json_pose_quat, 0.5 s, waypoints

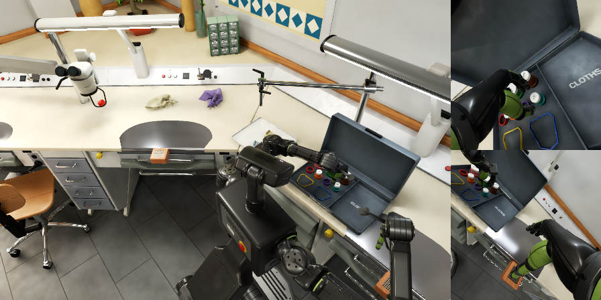R 354 -312 246, -1 0 -100, 95 33 0, 96, tips 15 -12 123, 21 106 124, 4 106 125, -13 107 122, -28 104 102. L 525 24 78, 0 0 -100, -99 -13 0, 38, tips 15 -21 124, 24 -73 125, 7 -73 125, -10 -40 66, -21 -39 60. Base. Camera -346 -494 1235, 33 62 -71, 85 -53 -6
{"right": {"position": [0.354, -0.312, 0.246], "rotation": [0.003, -0.580, -0.814, 0.000], "gripper": 0.096, "thumb": [0.015, -0.012, 0.123], "index": [0.021, 0.106, 0.124], "middle": [0.004, 0.106, 0.125], "ring": [-0.013, 0.107, 0.122], "little": [-0.028, 0.104, 0.102]}, "left": {"position": [0.525, 0.024, 0.078], "rotation": [0.000, -0.753, 0.659, 0.003], "gripper": 0.038, "thumb": [0.015, -0.021, 0.124], "index": [0.024, -0.073, 0.125], "middle": [0.007, -0.073, 0.125], "ring": [-0.010, -0.040, 0.066], "little": [-0.021, -0.039, 0.060]}, "base": [0.000, 0.000, 0.000]}

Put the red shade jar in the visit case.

{"right": {"position": [0.354, -0.311, 0.246]}, "left": {"position": [0.487, 0.169, 0.088], "rotation": [-0.001, -0.782, 0.623, 0.002], "gripper": 0.041, "thumb": [0.015, -0.019, 0.124], "index": [0.024, -0.076, 0.125], "middle": [0.007, -0.076, 0.125], "ring": [-0.010, -0.041, 0.065], "little": [-0.021, -0.039, 0.059]}}
